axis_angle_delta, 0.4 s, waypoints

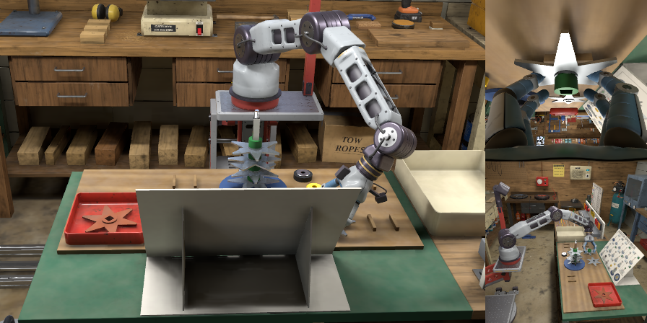R 976 107 40, 0 -58 -81, 100 0 0, 64, tips 18 -40 146, 18 40 147, -18 38 146, -18 -38 146. Base. Camera 2215 -193 844, -88 7 -47, 7 100 3

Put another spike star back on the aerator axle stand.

position: 0.0 0.0 0.0; gripper: 4.6; thumb: 0.0 1.7 -0.3; index: 0.0 -2.4 -0.4; middle: 0.0 -2.2 -0.4; ring: 0.0 2.2 -0.4
